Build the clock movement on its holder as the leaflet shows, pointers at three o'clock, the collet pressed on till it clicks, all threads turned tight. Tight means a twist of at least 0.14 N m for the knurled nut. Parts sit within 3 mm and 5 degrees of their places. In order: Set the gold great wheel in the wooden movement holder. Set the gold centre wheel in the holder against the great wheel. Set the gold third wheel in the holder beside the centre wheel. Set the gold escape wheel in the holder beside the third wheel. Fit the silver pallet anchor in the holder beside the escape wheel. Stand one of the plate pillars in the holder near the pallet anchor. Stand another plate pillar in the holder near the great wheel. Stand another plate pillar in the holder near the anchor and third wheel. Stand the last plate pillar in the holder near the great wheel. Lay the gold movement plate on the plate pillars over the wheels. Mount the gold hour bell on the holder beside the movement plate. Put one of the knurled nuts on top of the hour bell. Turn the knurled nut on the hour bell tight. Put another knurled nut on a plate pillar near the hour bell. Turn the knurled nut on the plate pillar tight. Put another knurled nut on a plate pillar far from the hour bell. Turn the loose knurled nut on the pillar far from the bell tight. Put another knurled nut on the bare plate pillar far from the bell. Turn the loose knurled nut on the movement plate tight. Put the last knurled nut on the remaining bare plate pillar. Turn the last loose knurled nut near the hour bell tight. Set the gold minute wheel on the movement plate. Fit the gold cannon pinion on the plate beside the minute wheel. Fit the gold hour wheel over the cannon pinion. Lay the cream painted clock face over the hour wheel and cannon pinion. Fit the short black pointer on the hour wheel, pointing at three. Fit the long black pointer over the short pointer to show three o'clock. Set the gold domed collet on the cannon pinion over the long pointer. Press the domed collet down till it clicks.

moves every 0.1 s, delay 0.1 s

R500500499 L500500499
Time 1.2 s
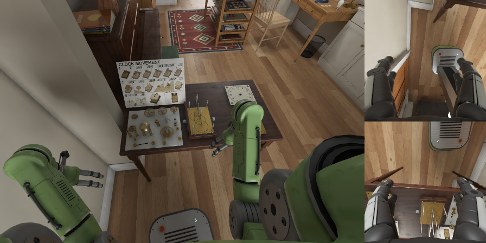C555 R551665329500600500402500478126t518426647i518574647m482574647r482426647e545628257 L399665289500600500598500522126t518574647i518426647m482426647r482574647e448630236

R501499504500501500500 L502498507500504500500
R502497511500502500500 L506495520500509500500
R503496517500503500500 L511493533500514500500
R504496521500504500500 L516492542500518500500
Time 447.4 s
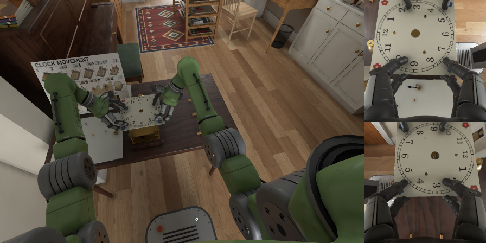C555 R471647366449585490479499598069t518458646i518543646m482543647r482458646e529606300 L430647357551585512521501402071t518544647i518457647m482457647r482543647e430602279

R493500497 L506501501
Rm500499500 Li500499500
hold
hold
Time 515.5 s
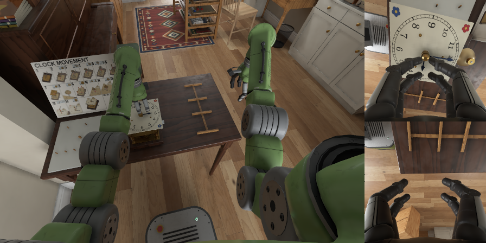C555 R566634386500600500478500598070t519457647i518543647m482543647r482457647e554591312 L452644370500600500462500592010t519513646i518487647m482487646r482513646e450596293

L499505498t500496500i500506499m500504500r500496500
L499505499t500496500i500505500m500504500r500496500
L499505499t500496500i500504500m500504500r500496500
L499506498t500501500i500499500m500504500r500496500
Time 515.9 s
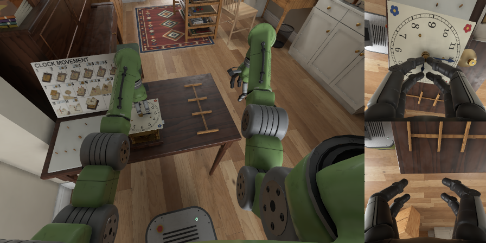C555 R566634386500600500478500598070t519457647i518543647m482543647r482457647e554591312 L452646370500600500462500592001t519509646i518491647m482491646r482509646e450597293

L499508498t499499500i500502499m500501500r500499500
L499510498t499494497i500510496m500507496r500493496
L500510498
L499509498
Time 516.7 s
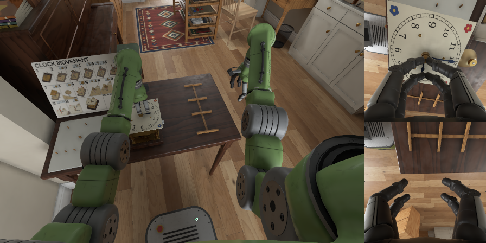C555 R566635386500600500478500598070t519457647i518543647m482543647r482457647e554591312 L452646370499600500462500592000t518508646i518491647m482494645r482506645e450598294

L499492498
Li500509496m500507497r500493497
Lt500496499i500510496m500508497r500492497
Lt500495498i500511495m500509496r500491496
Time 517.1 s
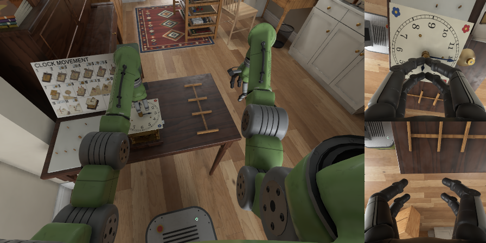C555 R566634386500600500478500598070t519457647i518543647m482543647r482457647e554591312 L452644370500600500462500592000t518506645i518494646m482494645r482506645e450596293

Lt500494498r500490496
L500499499t500499499i500505497m500504498r500496498
Lt500508500i500494499m500494500r500506500
Lt500513501i500487500m500487501r500513501
L500500499t500512501i500487501m500487501r500513501
L500503499m500491501r500509501
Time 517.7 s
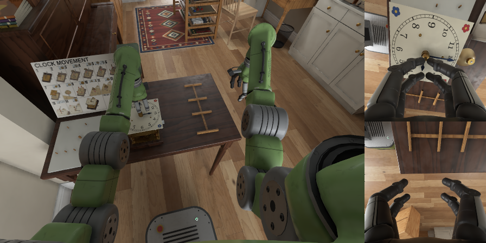C555 R566634386500600500478500598070t519457647i518543647m482543647r482457647e554591312 L452644370500600500462500592008t518513646i518489645m482489645r482511645e450596293

L499506499
L499507498
L499506498
L499504498
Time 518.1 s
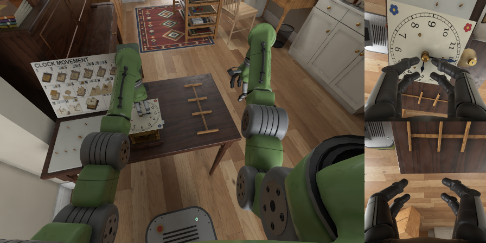C555 R566634386500600500478500598070t519457647i518543647m482543647r482457647e554591312 L452647370500600500462500592023t518520646i518481646m482480646r482520646e450597293

L499502499
hold
hold
L500500498
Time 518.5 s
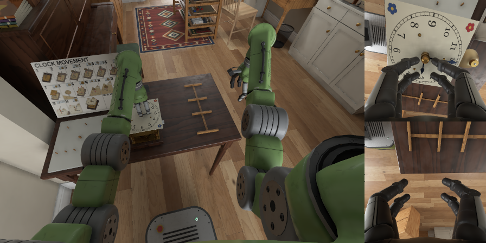C555 R566634386500600500478500598070t519457647i518543647m482543647r482457647e554591312 L452648370500600500462500592023t518520646i518481646m482480646r482520646e450598293

hold
Lt500498500i500502500m500502500r500498500
Lt500496500i500505500m500504500r500496500
Lm500504500r500496500
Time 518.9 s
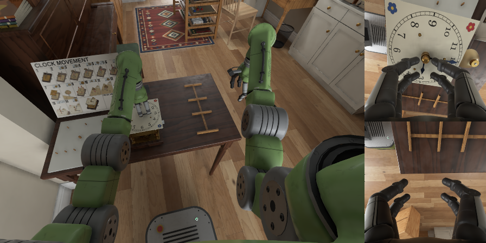C555 R566634386500600500478500598070t519457647i518543647m482543647r482457647e554591312 L452648370500600500462500592021t518519646i518481646m482481646r482519646e450598293

Lt500496500i500505500m500504500r500496500
Lt500496500i500505500m500504500r500496500
Lt500496500i500505500m500504500r500496500
Lt500501500i500500499m500504500r500495500
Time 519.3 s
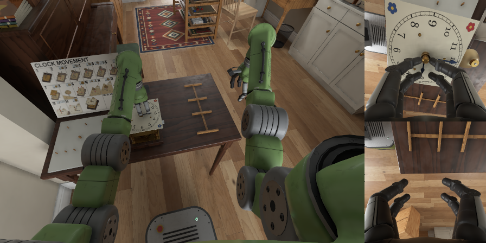C555 R566634386500600500478500598070t519457647i518543647m482543647r482457647e554591312 L452648370500600500462500592012t518514646i518486647m482486646r482514646e450598293

Li500500499m500504500r500495500
Lm500504500r500495500
L499499499m500505500r500495500
Lm500505500r500495500
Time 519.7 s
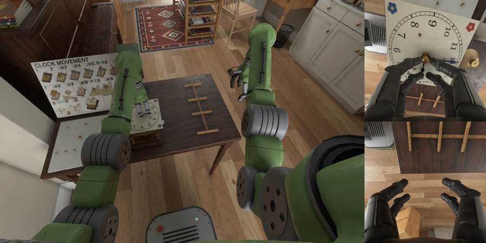C555 R566634386500600500478500598070t519457647i518543647m482543647r482457647e554591312 L452648370500600500462500592014t518516646i518486647m482491646r482508647e450598293

Lm500502500r500498500
Lt500497499i500506498m500504498r500495498
Lt500496499i500507498m500506497r500494497
Lt500495499i500508498m500506497r500494497
Lr500494497
hold
Li500507497
hold
L499498498
hold
L499497499
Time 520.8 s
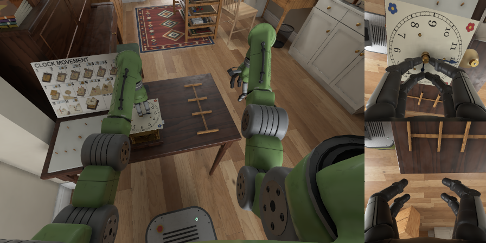C555 R566634386500600500478500598070t519457647i518543647m482543647r482457647e554591312 L452648370500600500462500592011t518514646i518487646m482493646r482506646e450598293

hold
hold
Li500507498m500506498r500493498
hold
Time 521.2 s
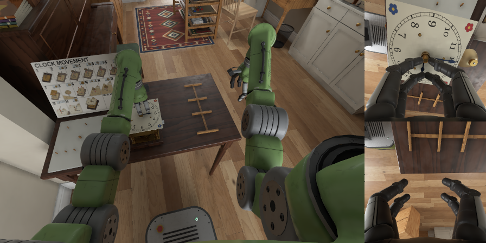C555 R566634386500600500478500598070t519457647i518543647m482543647r482457647e554591312 L452647370500600500462500592008t518512646i518488646m482493646r482506646e450598294

Lt500497499
Lt500498499i500504499m500505498r500495498
Lt500499500i500501500m500502499r500499499
Lt500501500i500499500m500499500r500501500
Lt500502500i500499500r500501500
Lt500503500i500498500m500498500r500502500
Lt500503500i500497500m500498500r500503500
Lt500506500i500493500m500493499r500507499
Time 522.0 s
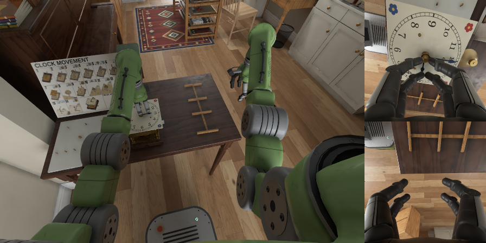C555 R566634386500600500478500598070t519457647i518543647m482543647r482457647e554591312 L452647370500600500462500592010t518514646i518488646m482491647r482507647e450598294

Lt500506501i500491501m500490500r500512500
Lt500503501i500494501m500491500
Li500498500
Li500501500
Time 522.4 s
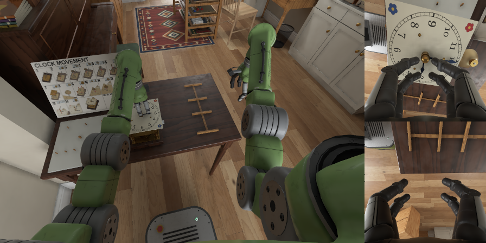C555 R566634386500600500478500598070t519457647i518543647m482543647r482457647e554591312 L452647370500600500462500592024t518520647i518479647m482483646r482517647e450598293

Li500501500
hold
L499497498
L499494498
L500492499
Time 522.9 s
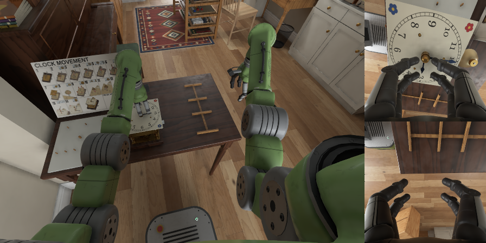C555 R566634386500600500478500598070t519457647i518543647m482543647r482457647e554591312 L452647370500600500462500592023t518519647i518480647m482480646r482520647e450598293

L500491499
L499493498
hold
hold
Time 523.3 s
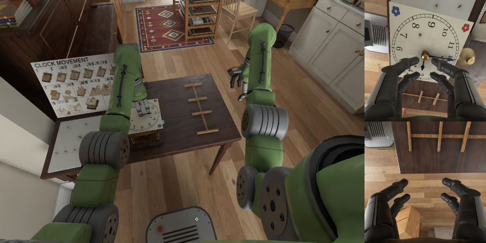C555 R566634386500600500478500598070t519457647i518543647m482543647r482457647e554591312 L452644370500600500462500592023t518519647i518480647m482480646r482520647e450596294

hold
L500488499t500504500i500497500m500497500r500503500
L497477498
L484479491m500497500
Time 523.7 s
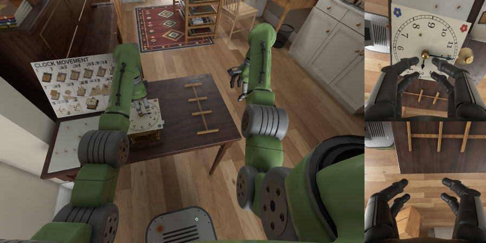C555 R566634386500600500478500598070t519457647i518543647m482543647r482457647e554591312 L452641370500600500462500592027t518522647i518479647m482479647r482521647e450595294

L469486484
L458489478
L452488476
L450488475
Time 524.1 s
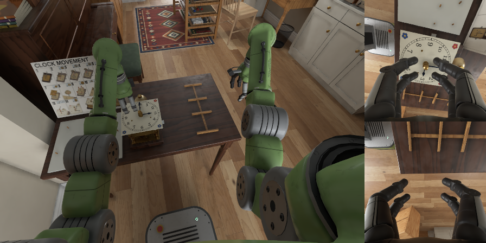C555 R566634386500600500478500598070t519457647i518543647m482543647r482457647e554591312 L438634363500600501462500592030t518523647i518477647m482477647r482523647e445592289

L451488476
L460490480500501500500
L470493485
L483500491
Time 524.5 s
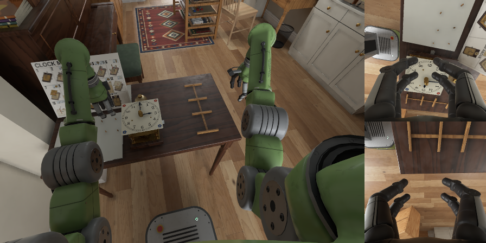C555 R566634386500600500478500598070t519457647i518543647m482543647r482457647e554591312 L420630354500600501463499593030t518523647i518477647m482477647r482523647e437591282

L494507496
L500507499
hold
hold
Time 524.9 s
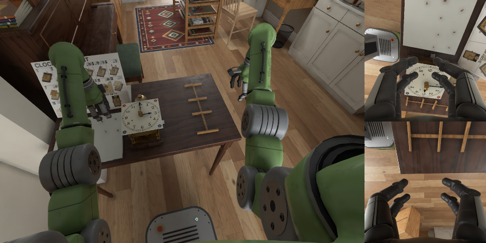C555 R566634386500600500478500598070t519457647i518543647m482543647r482457647e554591312 L417632353500600500463500593030t518523647i518477647m482477647r482523647e436592281

hold
hold
hold
hold
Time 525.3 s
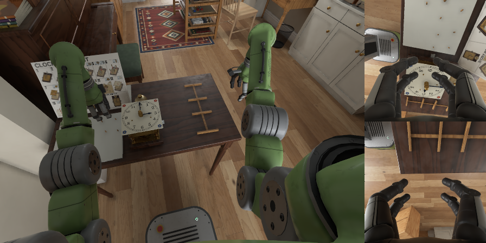C555 R566634386500600500478500598070t519457647i518543647m482543647r482457647e554591312 L417632353500600500463500593030t518523647i518477647m482477647r482523647e436592281

hold
hold
hold
hold
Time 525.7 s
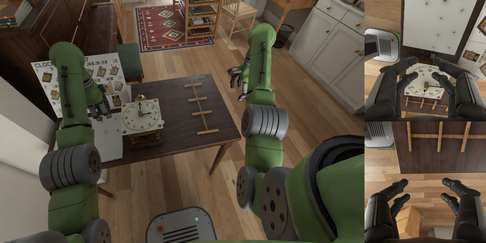C555 R566634386500600500478500598070t519457647i518543647m482543647r482457647e554591312 L417632353500600500463500593030t518523647i518477647m482477647r482523647e436592281

done
